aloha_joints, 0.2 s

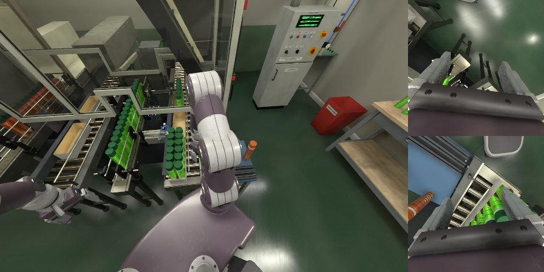R joints 29 15 33 117 -5 20 -30, 295 -327 359, -8 1 -100, -9 100 2, 94. L joints 4 8 32 100 0 39 -4, 411 213 441, 0 0 -100, 0 100 0, 94. Torso joints 980. Base. Head -45 52. Camera -5 -54 1044, 43 -43 -79, -71 -71 0
[0.073, 0.147, 0.566, 1.745, 0.002, 0.685, -0.074, 1.00, 0.510, 0.261, 0.567, 2.042, -0.079, 0.347, -0.521, 1.00, 0.980, 0.000, 0.000, 0.000, -0.785, 0.907]

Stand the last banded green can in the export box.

[0.072, 0.150, 0.565, 1.742, 0.000, 0.686, -0.073, 1.00, 0.592, 0.257, 0.563, 2.042, -0.127, 0.357, -0.558, 1.00, 0.980, 0.000, 0.000, 0.000, -0.784, 0.907]
